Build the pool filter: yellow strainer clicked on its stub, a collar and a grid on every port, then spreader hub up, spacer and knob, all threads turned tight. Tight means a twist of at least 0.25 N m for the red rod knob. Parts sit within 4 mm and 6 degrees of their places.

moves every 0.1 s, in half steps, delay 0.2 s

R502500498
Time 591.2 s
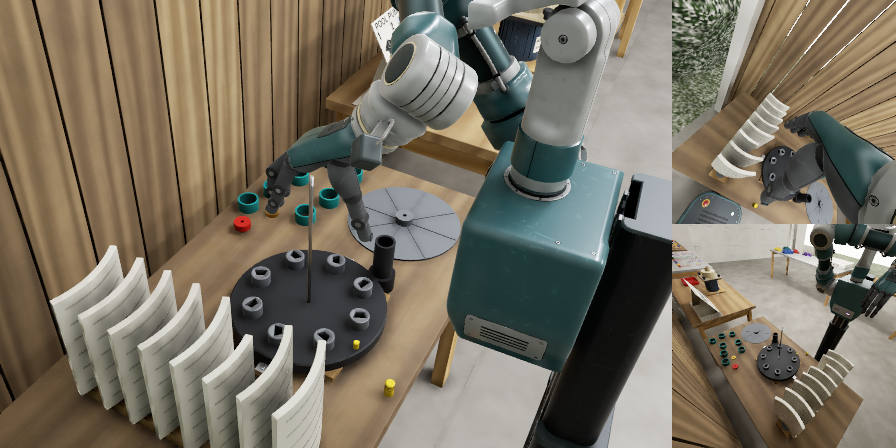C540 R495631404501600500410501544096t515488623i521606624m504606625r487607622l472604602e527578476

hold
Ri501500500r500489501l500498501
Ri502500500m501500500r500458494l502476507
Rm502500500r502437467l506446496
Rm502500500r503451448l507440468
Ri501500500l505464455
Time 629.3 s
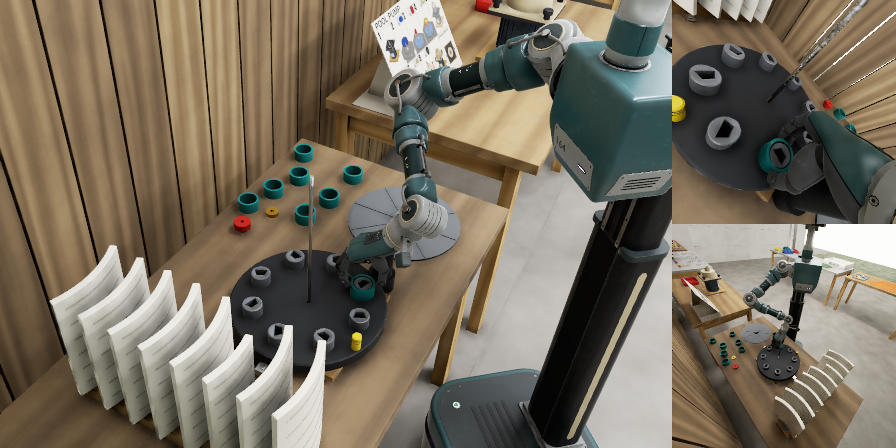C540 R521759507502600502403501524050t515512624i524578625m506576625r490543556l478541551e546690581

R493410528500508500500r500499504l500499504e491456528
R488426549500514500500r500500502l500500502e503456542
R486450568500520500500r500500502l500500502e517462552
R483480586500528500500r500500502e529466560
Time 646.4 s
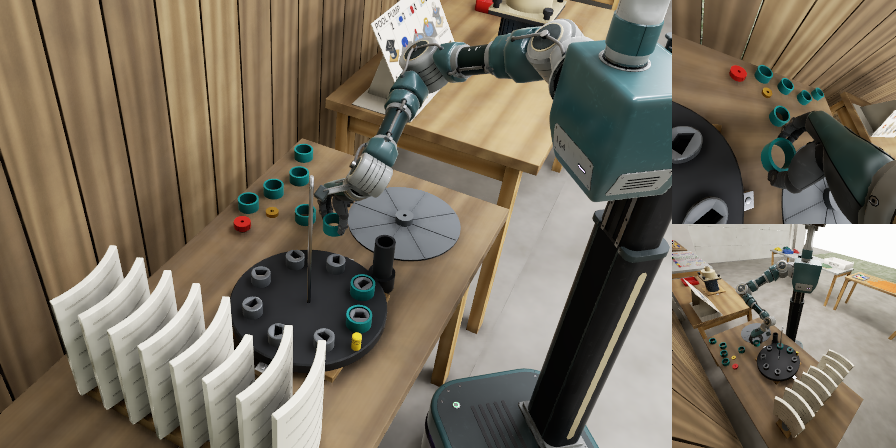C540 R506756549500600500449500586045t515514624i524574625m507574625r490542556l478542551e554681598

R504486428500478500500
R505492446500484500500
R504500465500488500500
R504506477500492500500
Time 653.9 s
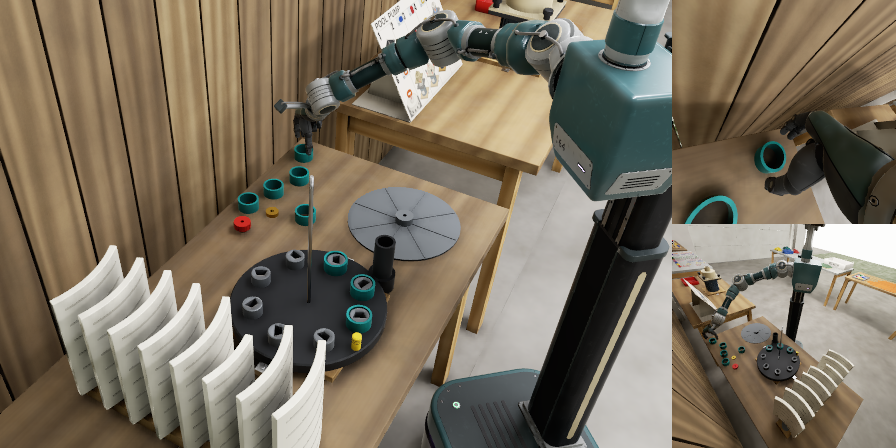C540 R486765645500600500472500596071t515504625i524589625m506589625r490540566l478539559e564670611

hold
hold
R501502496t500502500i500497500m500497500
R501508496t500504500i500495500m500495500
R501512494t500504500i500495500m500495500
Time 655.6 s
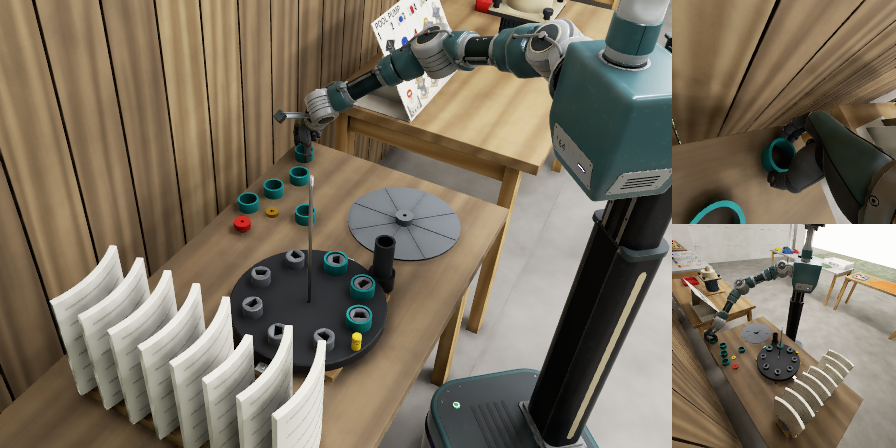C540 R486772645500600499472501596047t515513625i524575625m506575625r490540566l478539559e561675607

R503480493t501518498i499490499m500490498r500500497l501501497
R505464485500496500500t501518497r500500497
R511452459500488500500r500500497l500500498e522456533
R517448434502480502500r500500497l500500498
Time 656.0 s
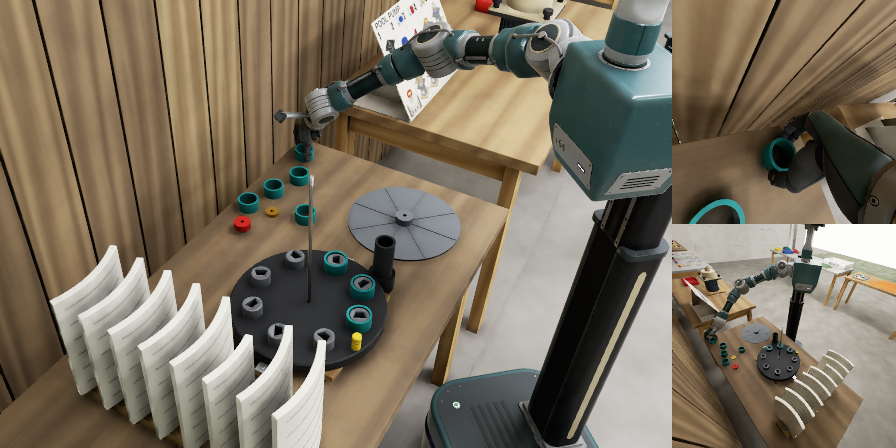C540 R486771644500600499472501596045t515515624i524574625m506575625r490540562l479539556e562674608

R521454411500474500500
R520462397500472500500
R519468391500470500500r499501498l500501499
R519474389500468500500
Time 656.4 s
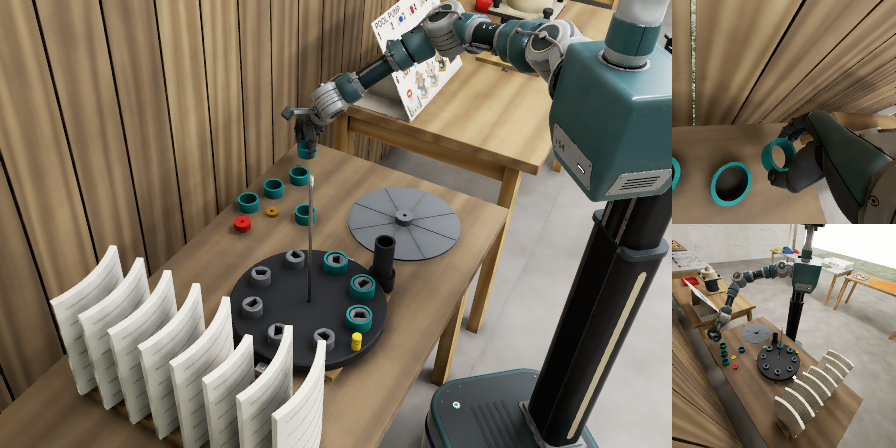C540 R488761632499600500460500591045t515515624i524574626m506574625r491540558l479540553e568665615

R519478389500468498500
R517480389500468498500r500502499l500501499
R515482388500468500500
R515486388498468500500e489502494
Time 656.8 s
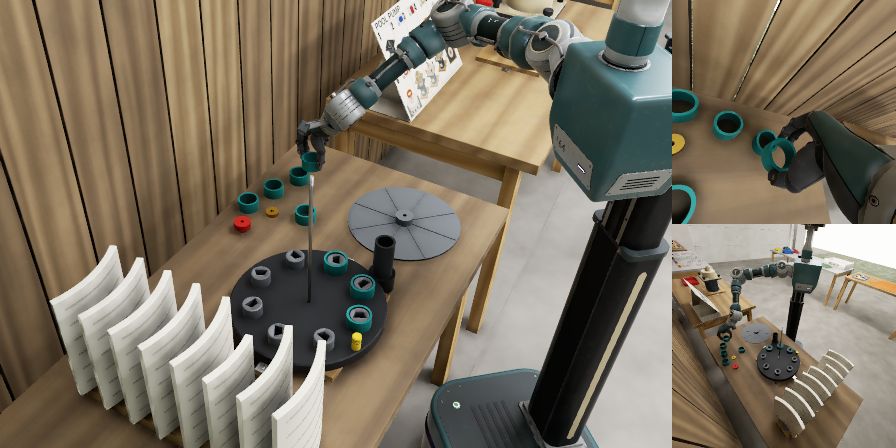C540 R492755609500600500440500580045t515515624i524574626m506574625r490541557l478541552e571661618

R515488388498468500500
R515488388500468500500
R519490387500468500500
R521490387500470500500
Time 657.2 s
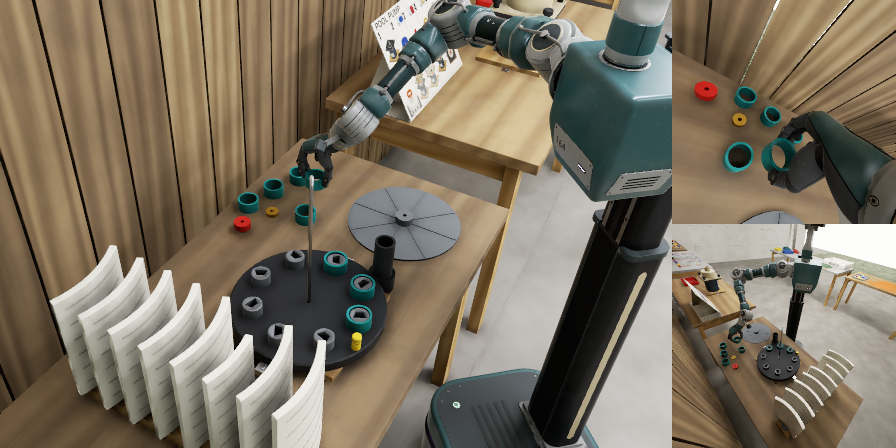C540 R494752585500600500423500564045t515515624i524574626m506574625r490542556l478542551e569662617

R523490388500472500500
R527492390500472500500
R531492391500472500500e471524473
R533494390500472498500e468524469
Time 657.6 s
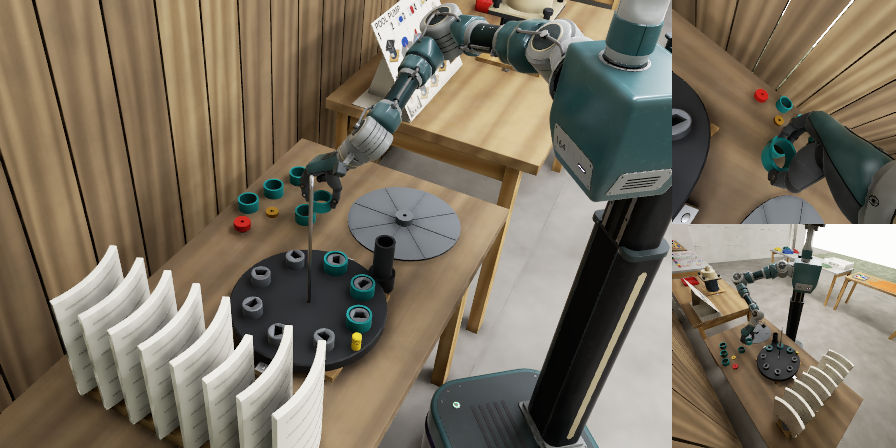C540 R498750561500600500411500545045t515515624i524574626m506574625r490542556l478542551e565668613

R533494390500472498500e467528465
R535494390500472500500e468534459
R533494390500472500500e468534455
R531496391500472500500e467536449
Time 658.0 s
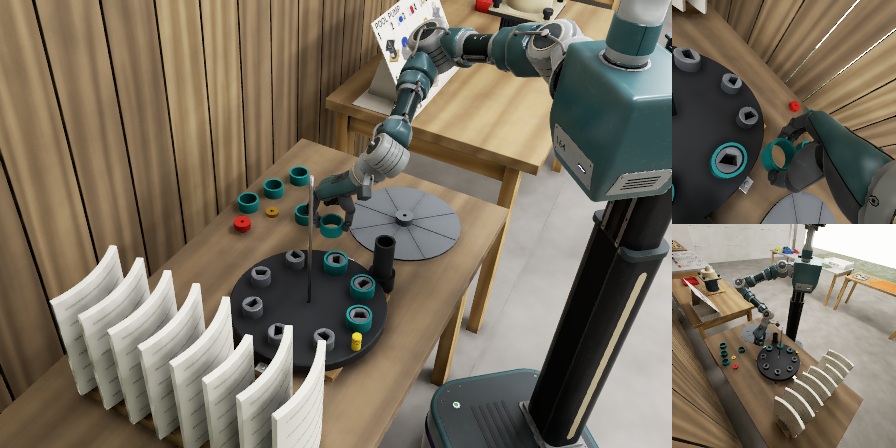C540 R505749538500600500403500526045t515515624i524574626m506574625r490542556l478542551e558674606

R527498390498470500500e464532443
R523498388498468500500e463528440
R513498388500466500500e462524434
R503502390500464500500e463520431
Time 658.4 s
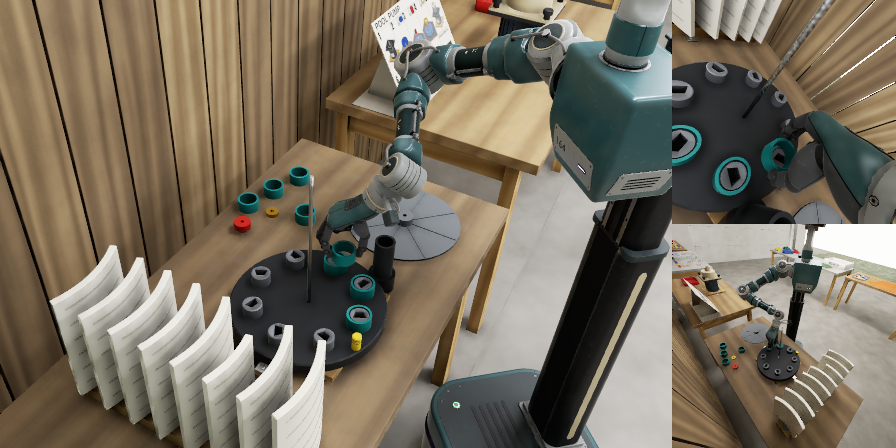C540 R511748515500600500400500505045t515515624i524574626m506574625r490542556l478542551e550681594

R489502392500462500500e466512433
R480506400500462500500e466504437
R472508410498464500500
R468510420498466500500
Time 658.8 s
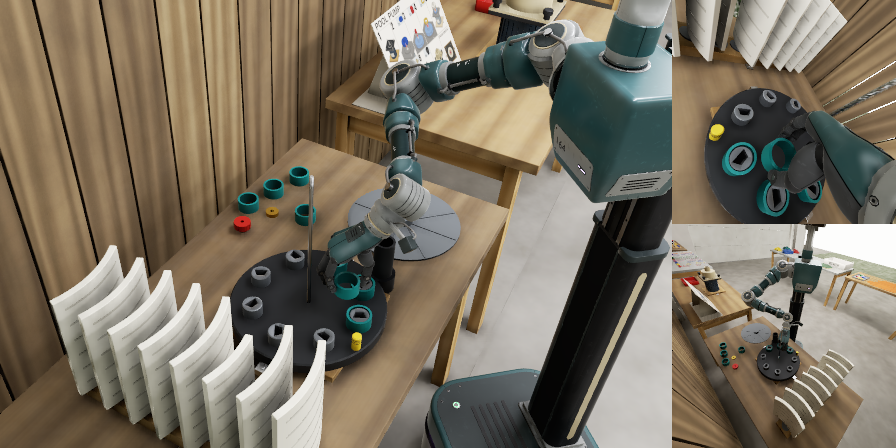C540 R511748492500600500402500478045t515515624i524574626m506574625r490542556l478542551e542686579

R469510439500472500500
R476512456500480500500
R483512473498486500500
R489510484498490500500
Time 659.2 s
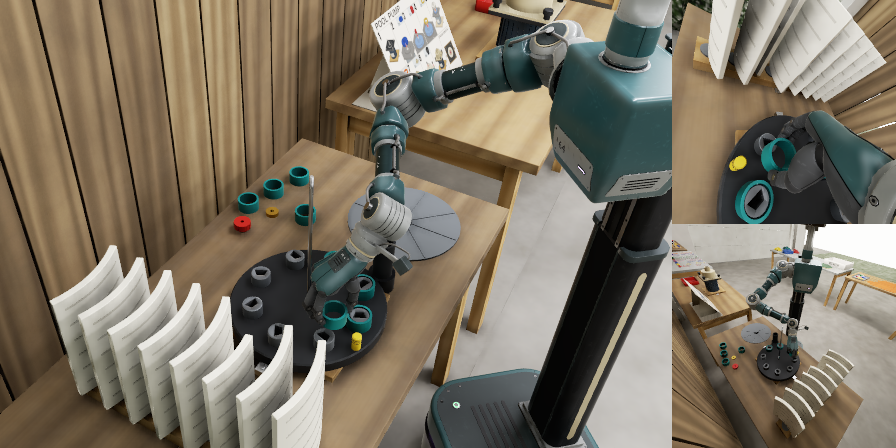C540 R504751475501600500411501455045t515515624i524574626m506574625r490542556l478542551e536686568

R494508491
R499506494500498500500
R501504496
hold
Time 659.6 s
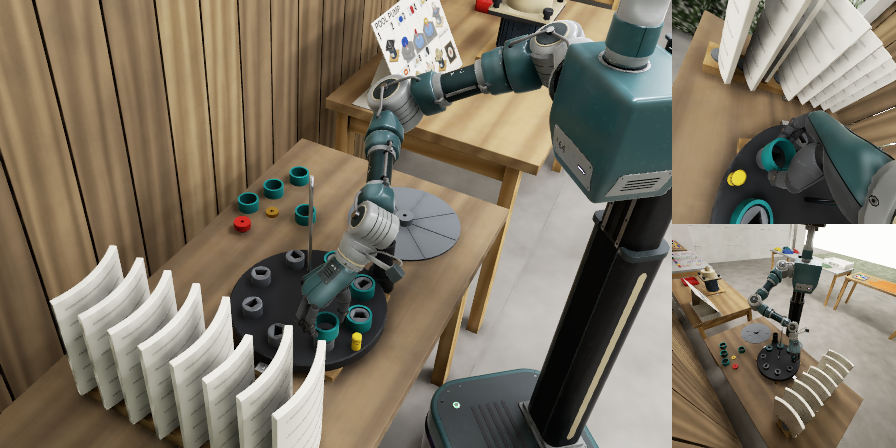C540 R501753470501600500414500448045t515515624i524574626m506574625r490542556l478542551e535686564

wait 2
R502500500
hold
R502502498
R502502498498500500500
R504504497
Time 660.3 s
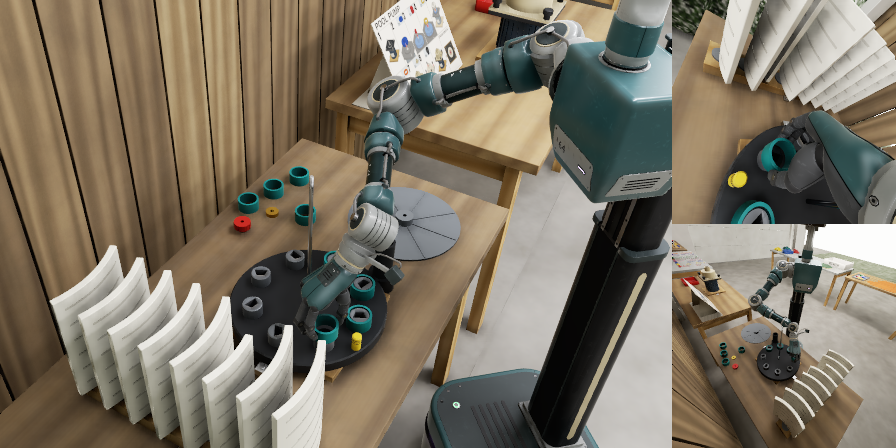C540 R501754470501600500414501448045t515515624i524574626m506574625r490542556l478542551e535686564

R502506500
R502510498
R502510498
R504510499
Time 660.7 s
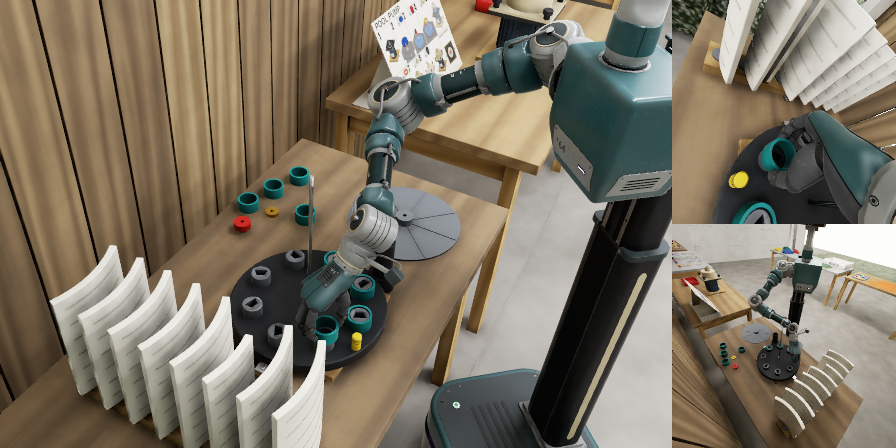C540 R501755470501600499414500448045t515515624i524574626m506574625r490542556l478542551e536687564

R502508500
R502510500e497498496
R502510500
R502508498
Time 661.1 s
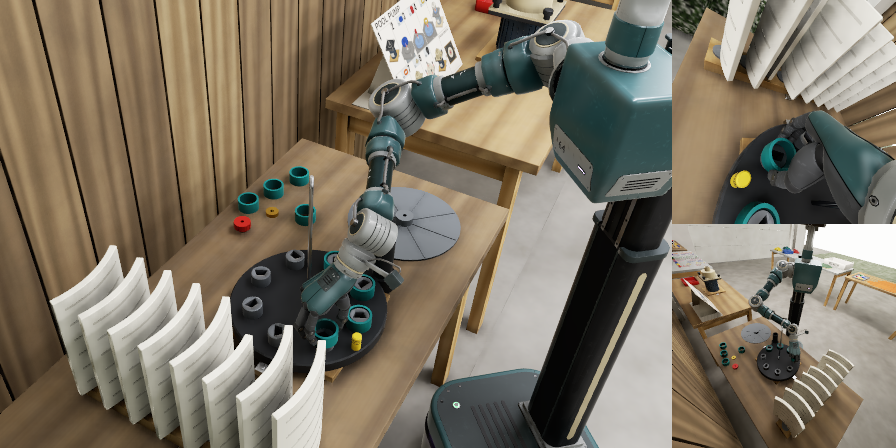C540 R501757470501600499415500448045t515515624i524574626m506574625r490542556l478542551e536688563

R502510498
R502510500
R502510500
R502510500
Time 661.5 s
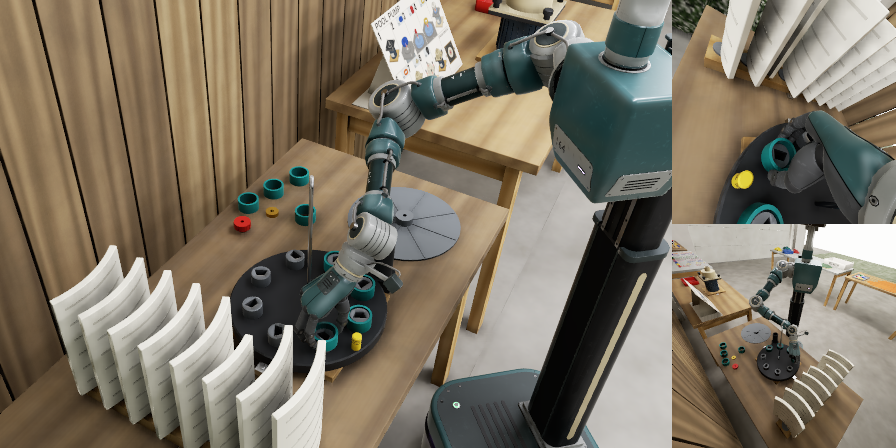C540 R501759470501600499415500448045t515515624i524574626m506574625r490542556l478542551e536688563

R502510500
R502506500
hold
hold
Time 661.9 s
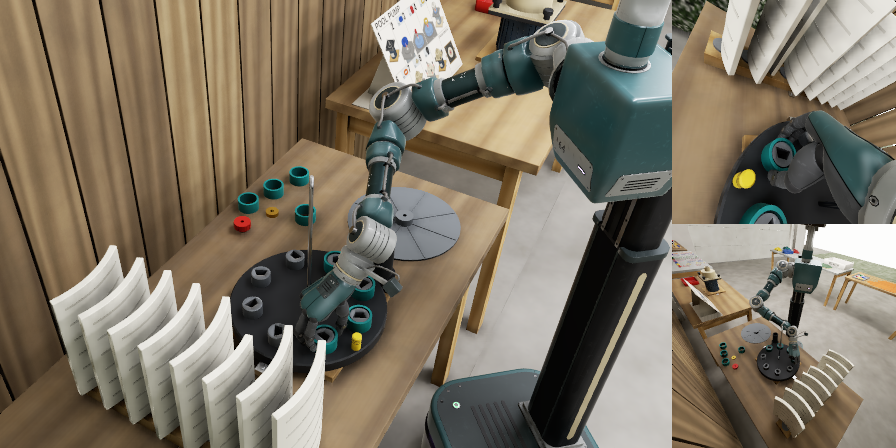C540 R501762470501600499414500448045t515515624i524574626m506574625r490542556l478542551e537689562

R502504500t501509499i500495499m500495499
Rt500500501i500499500m500499500
Rt500499500i500501500m500501500
R504500499t500499500i500502500m500502500
R504488499t500499500i500503500m500503500
R504472499t500498500i500503500m500503500
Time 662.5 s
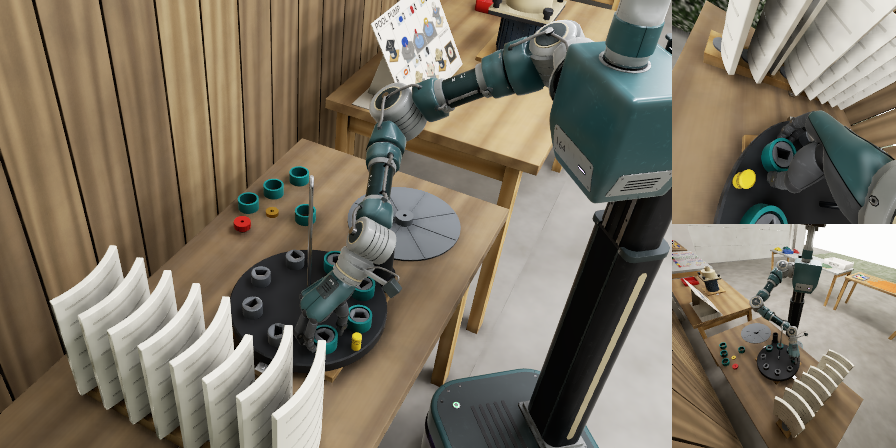C540 R501762470501600499415500448048t515512625i524575626m506575626r490542556l478542551e537689562

R507450505500502502500t500493500i500509500m500509500r500500503l501498502
R513434516500504500500t500490500i500513500m500512500r500499504l501497503
R529434538500508500500t500494500r500497504l500499505e497470543
R543446561502514500500r500499505l500499504
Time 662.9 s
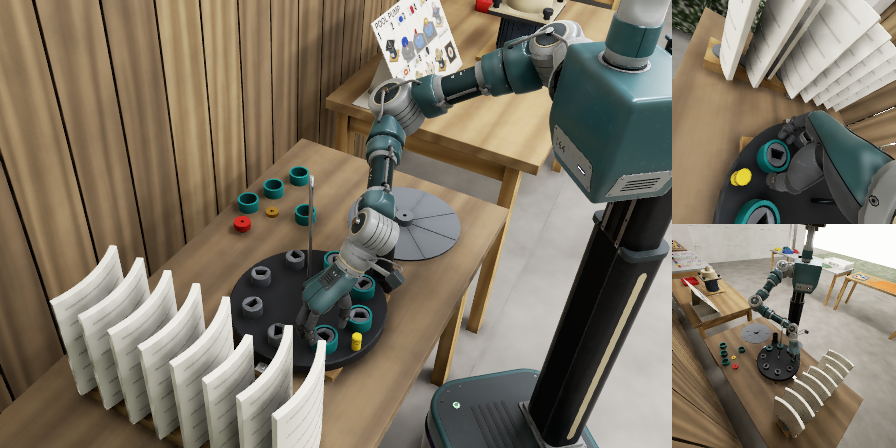C540 R502755471500600499414500449060t515508625i524582626m506583626r490542558l479540552e536687564

R551464580502520500500r500499505
R551478591500522500500r500500504l501500502
R538490599500524500500l501500502
R520496604502528500500e540478578
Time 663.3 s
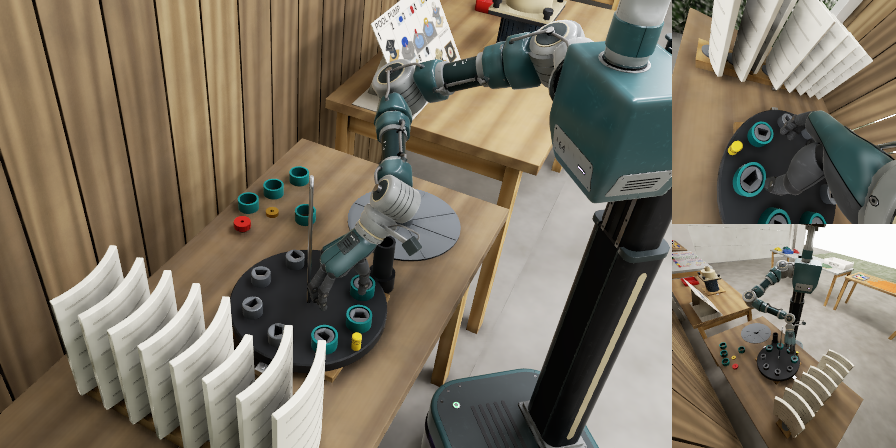C540 R511745485500600499409500459071t515504625i524590626m506589626r490540564l478539557e538683576

R500500604502530500500r500500501l500500502e539472570
R482502603502530500500e538470566
R467506601500530500500e537468558
R461510598500530500500
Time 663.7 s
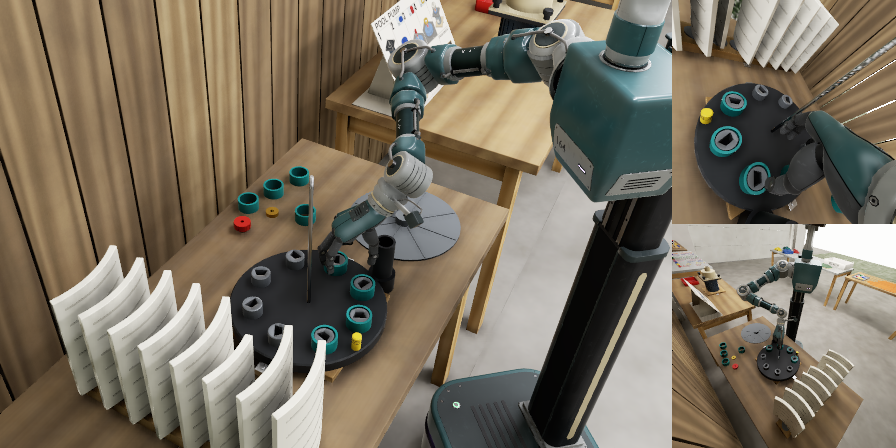C540 R513744507500600499402500478072t515504625i524590626m506590626r490540566l479539559e547679593

R459516599502530500500
R463520598502530500500
R465524598500528500500
R466528597500528500500
